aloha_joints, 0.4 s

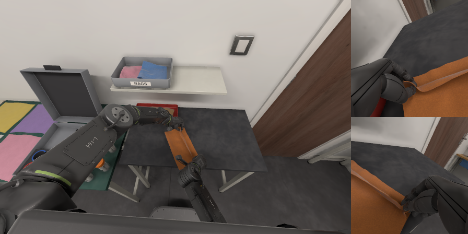R joints -14 0 -32 103 -50 -71 101, 393 -85 26, 35 15 -92, 56 -83 8, 0, tips 12 39 105, 19 44 106, 1 41 107, -10 38 102, -23 40 92. L joints 71 4 -135 40 0 23 110, 579 4 23, -13 -15 -98, -62 79 -4, 0, tips 14 -38 102, 19 -45 105, 4 -44 104, -11 -41 102, -23 -42 91. Torso joints 844. Base. Camera 129 5 709, 63 4 -78, 6 -100 0
[1.237, 0.075, -2.358, 0.704, -0.004, 0.395, 1.912, 0.00, 0.014, -0.038, 0.102, 0.019, -0.045, 0.105, 0.004, -0.044, 0.104, -0.011, -0.041, 0.102, -0.023, -0.042, 0.091, -0.248, -0.005, -0.563, 1.797, -0.881, -1.244, 1.762, 0.00, 0.012, 0.039, 0.105, 0.019, 0.044, 0.106, 0.001, 0.041, 0.107, -0.010, 0.038, 0.102, -0.023, 0.040, 0.092, 0.844, 0.000, 0.000, 0.000]

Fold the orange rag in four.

[1.248, 0.050, -2.378, 0.719, -0.029, 0.329, 1.931, 0.00, 0.014, -0.042, 0.100, 0.017, -0.041, 0.103, 0.004, -0.044, 0.103, -0.011, -0.045, 0.102, -0.024, -0.046, 0.092, -0.242, 0.010, -0.527, 1.824, -0.799, -1.239, 1.720, 0.00, 0.014, 0.050, 0.100, 0.017, 0.034, 0.102, 0.004, 0.037, 0.103, -0.011, 0.041, 0.102, -0.024, 0.043, 0.092, 0.845, 0.000, 0.000, 0.000]
